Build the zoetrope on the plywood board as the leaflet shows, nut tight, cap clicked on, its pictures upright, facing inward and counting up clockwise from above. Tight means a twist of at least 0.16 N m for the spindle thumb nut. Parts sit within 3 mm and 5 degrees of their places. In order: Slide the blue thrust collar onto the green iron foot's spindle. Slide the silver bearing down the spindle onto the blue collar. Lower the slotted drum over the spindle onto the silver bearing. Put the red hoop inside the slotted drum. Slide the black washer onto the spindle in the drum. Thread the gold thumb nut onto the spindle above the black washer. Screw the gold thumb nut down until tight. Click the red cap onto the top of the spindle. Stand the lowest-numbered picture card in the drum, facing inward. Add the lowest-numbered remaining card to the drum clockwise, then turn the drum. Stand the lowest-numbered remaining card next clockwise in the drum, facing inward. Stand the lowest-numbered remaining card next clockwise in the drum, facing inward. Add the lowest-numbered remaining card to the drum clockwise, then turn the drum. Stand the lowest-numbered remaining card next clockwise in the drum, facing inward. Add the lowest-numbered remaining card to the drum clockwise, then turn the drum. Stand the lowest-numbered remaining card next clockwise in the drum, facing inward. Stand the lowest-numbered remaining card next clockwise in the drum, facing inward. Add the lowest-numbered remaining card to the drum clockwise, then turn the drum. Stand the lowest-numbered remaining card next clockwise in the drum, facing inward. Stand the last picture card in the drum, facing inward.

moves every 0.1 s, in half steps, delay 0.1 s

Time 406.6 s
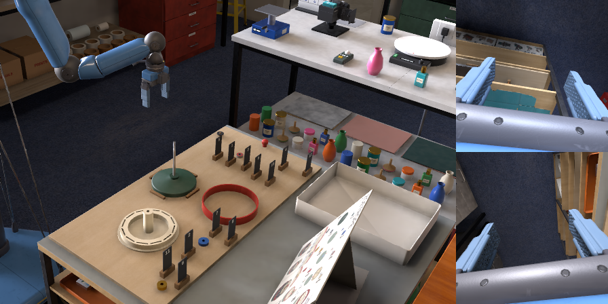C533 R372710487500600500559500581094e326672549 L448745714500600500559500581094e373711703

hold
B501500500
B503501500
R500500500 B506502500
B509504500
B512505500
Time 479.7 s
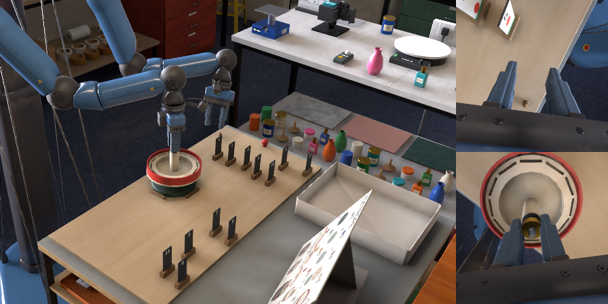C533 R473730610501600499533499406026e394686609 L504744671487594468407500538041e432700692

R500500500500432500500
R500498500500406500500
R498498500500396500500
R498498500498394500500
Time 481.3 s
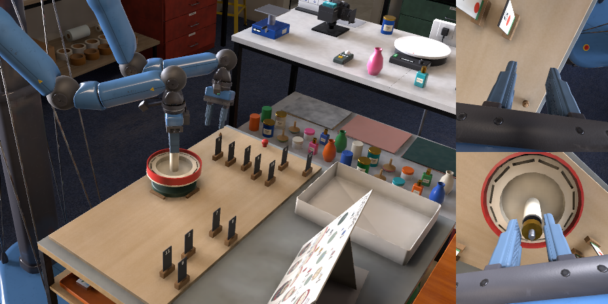C533 R473730611501600500476501597033e394686609 L504744671487594468407500538041e432700692

R498500500498394500500
R498498500498394500500
R500500500498394500500
R500500500498394500500
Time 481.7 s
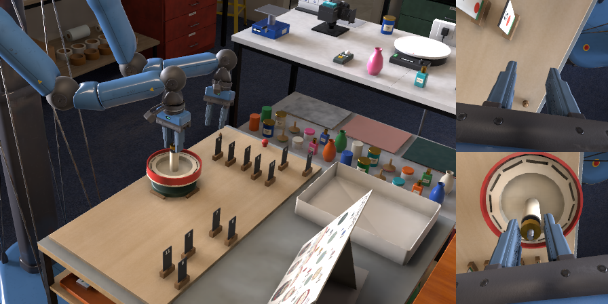C533 R473730610501600500413501549033e393686609 L504744671487594468407500538041e432700692

R500500500498394500500
R500498500498394502500
R500498500498394502500
R500500500500394500500
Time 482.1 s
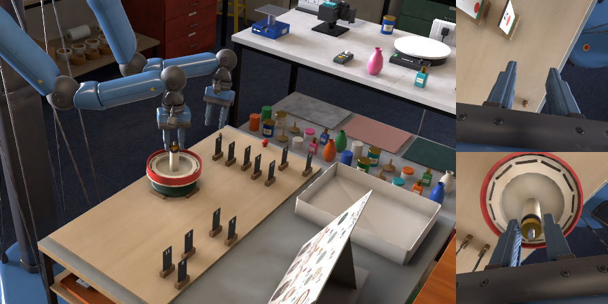C533 R473730610501600499405501469033e394686609 L504744671487594468407500538041e432700692

R498500500500394500500
R498500500498398500500
R500500500498418500500
R500500500500442500467
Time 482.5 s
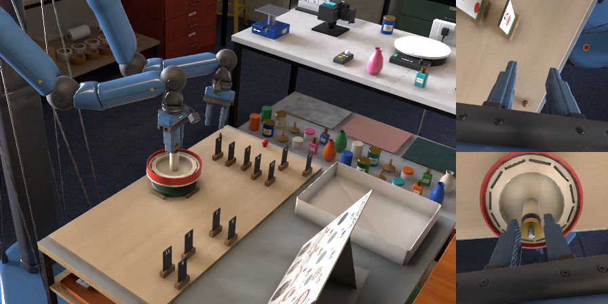C533 R473730610501600500454500411033e394686609 L504744671487594468407500538041e432700692

R500498500500464500500
R500498500500484500500
R500500500500498500500
R500500500500510500500
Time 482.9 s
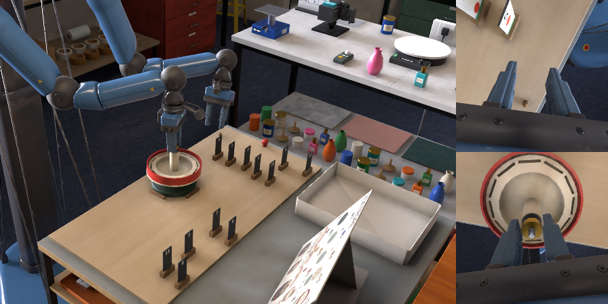C533 R473730610501600500476500403025e394686609 L504744671487594468407500538041e432700692

R498500500500528500500
R498500500500548500500
R498500500502572500500
R498500500502592500500
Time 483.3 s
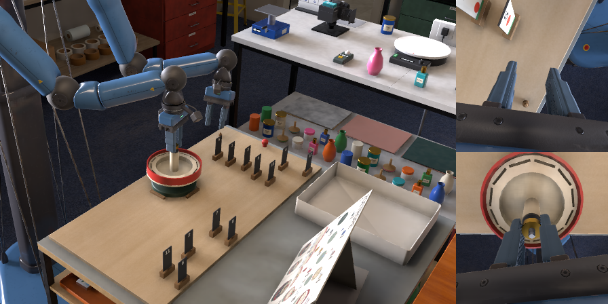C533 R473730610501600500450500414024e394686609 L504744671487594468407500538041e432700692

R498500500502600500500
R498500500500602500500
R498500500500602500500
R498500500502602498500
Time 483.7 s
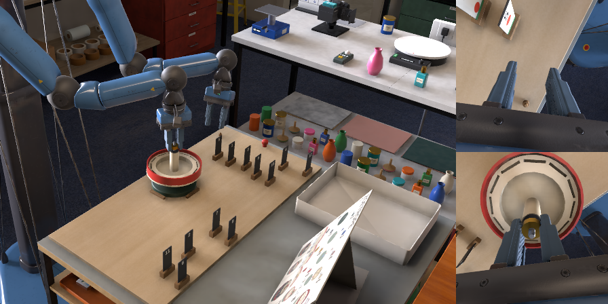C533 R473730611501600500404501473024e394686609 L504744671487594468407500538041e432700692

R498500500502604498500
R498500500500604500500
R496500499500602500500
R498500500502602500500
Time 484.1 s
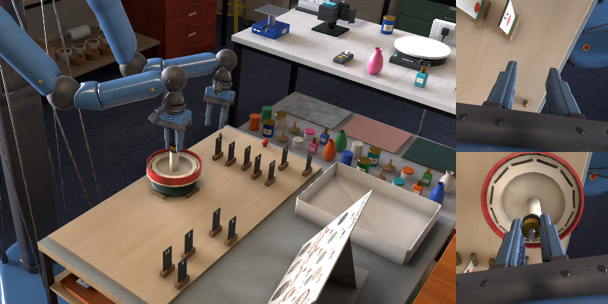C533 R473730610501600500413501549023e394686609 L504744671487594468407500538041e432700692

R498500500502602500500
R498500500502602500500
R498500500502602500500
R498500502502602500500
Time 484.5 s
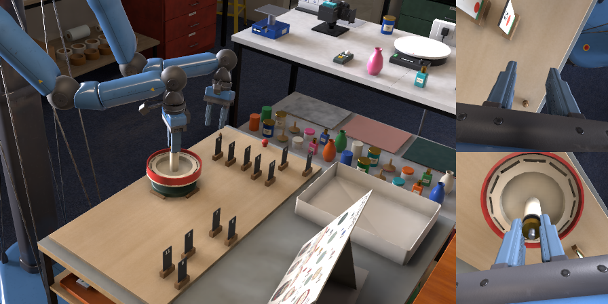C533 R473730610501600500474501596023e394686609 L504744671487594468407500538041e432700692

R498500502502602500500
R498500502502602498500
R498500502502602498500
R498500502502602500500
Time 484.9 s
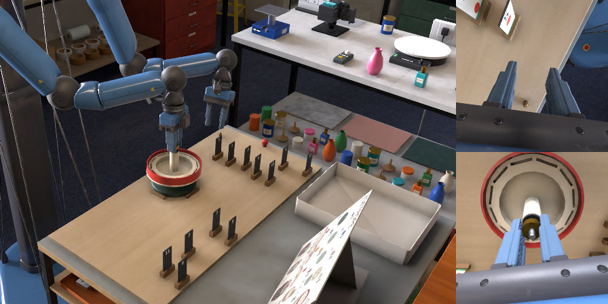C533 R473730610501600499550500587023e394686609 L504744671487594468407500538041e432700692

R498500502502602500500
R498500502502602498500
R498500502502604498500
R498500502502602498500
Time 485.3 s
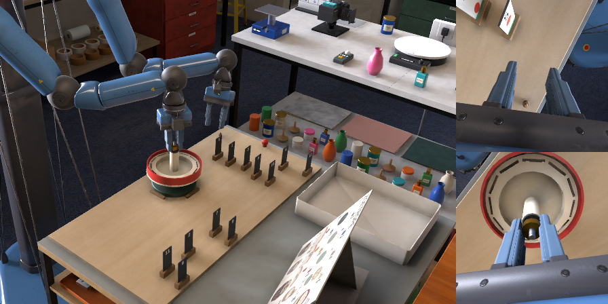C533 R473730610501600499597499526023e394686609 L504744671487594468407500538041e432700692

R498500502502602498500
R498500502502602498500
R498500502502602498500
R498500502502602498500
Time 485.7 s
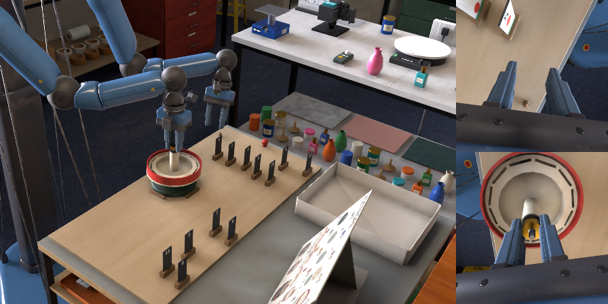C533 R473730610501600500586499449023e394686609 L504744671487594468407500538041e432700692

R498500502502602498500
R498500502502596500500
R498500502500558500500
R498500502500518500500
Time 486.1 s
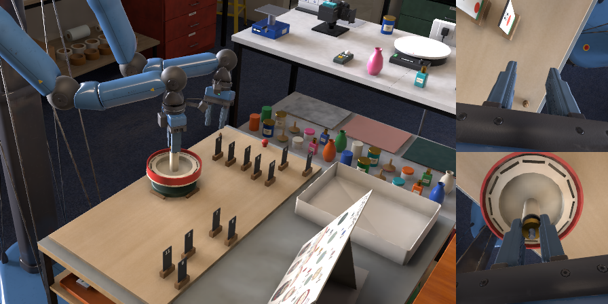C533 R473730610501600500531499405023e394686609 L504744671487594468407500538041e432700692

hold
hold
R498500502500496500510
R498500502500490500500
R498500502500478500500
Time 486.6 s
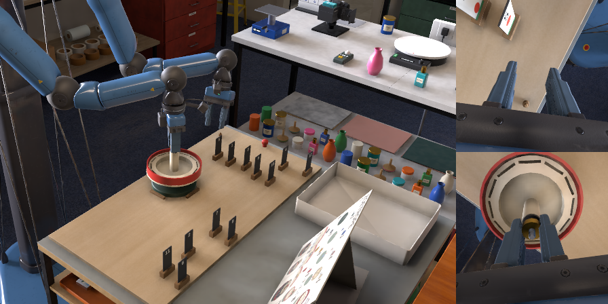C533 R473730610501600499529499404023e394686609 L504744671487594468407500538041e432700692

R498500502500462500500
R498498500500432500500
R500498500500406500500
R500500500500394500500
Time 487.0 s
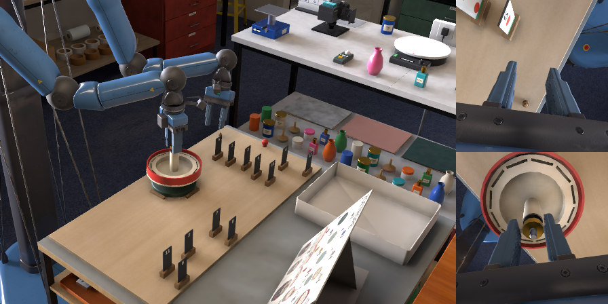C533 R473730611501600500558499418033e393686609 L504744671487594468407500538041e432700692

R500500500498392500500
R500500498498394500500
R500498500498394500500
R500498500498394500500
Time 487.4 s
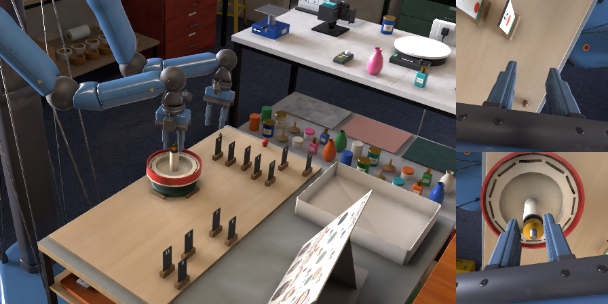C533 R473731610501600500599499486033e393686609 L504744671487594468407500538041e432700692

R500500500498394502500
R500500500500394502500
R500498500500394500500
R500500500498394500500
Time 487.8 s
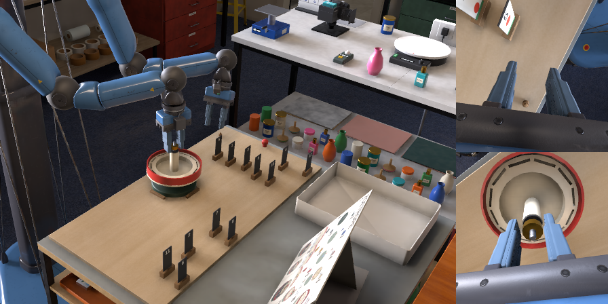C533 R473730611501600500578499563033e394686609 L504744671487594468407500538041e432700692

R498500500498394500500
R498498500498394500500
R500500500498394502500
R500500502498394502500
